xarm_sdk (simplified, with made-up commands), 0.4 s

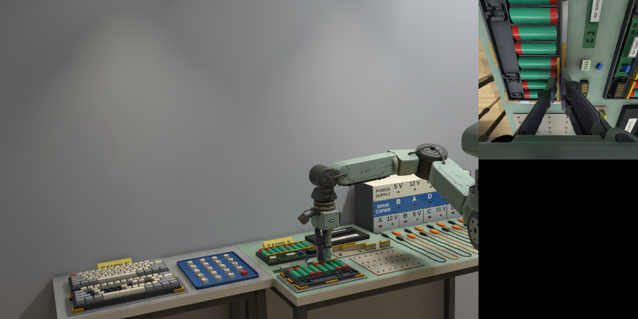R 659 195 846, 1 1 -100, 97 -25 0, 8. Camera -548 1328 1453, 81 -56 -18, -58 -82 -6
arm.set_servo_cartesian([659.2, 194.9, 845.6, 179.7, -0.5, 75.4])
arm.set_gripper_position(56)

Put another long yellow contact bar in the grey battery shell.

arm.set_servo_cartesian([675.8, 170.1, 866.4, 179.7, -0.5, 75.4])
arm.set_gripper_position(64)
